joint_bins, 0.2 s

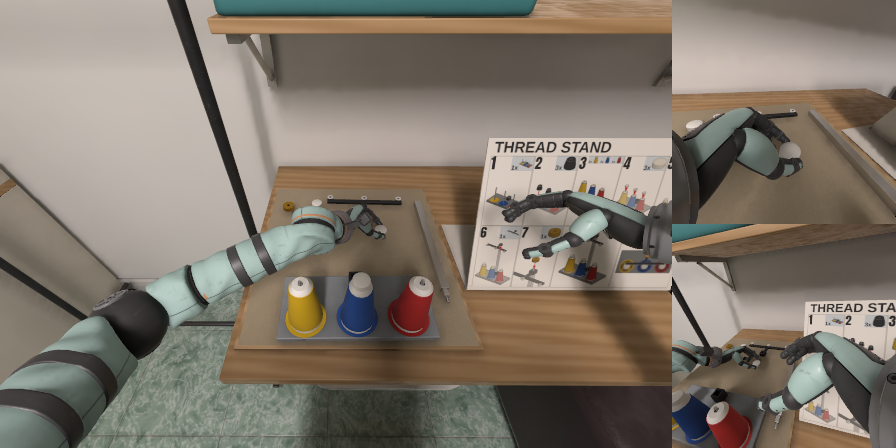R joints 24 54 26 130 110 -96 90, 459 -258 1005, 8 76 -64, 99 -11 0, 60, tips 13 3 105, 18 75 105, 3 76 105. L joints 69 25 -53 84 46 -50 105, 622 -100 838, 3 -76 -64, -100 -4 0, 13, tips 13 -22 104, 13 -58 105, 5 -37 59. Torso joints 158. Base. Head 0 31. Camera 209 -2 1272, 70 0 -71, 0 -100 0

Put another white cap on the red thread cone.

128 128 128 128 128 128 128 191 128 128 128 128 128 128 128 128 128 126 134 131 162 133 102 145 0 128 128 128 128 130 128 128 128 127 128 128 128 128 128 128
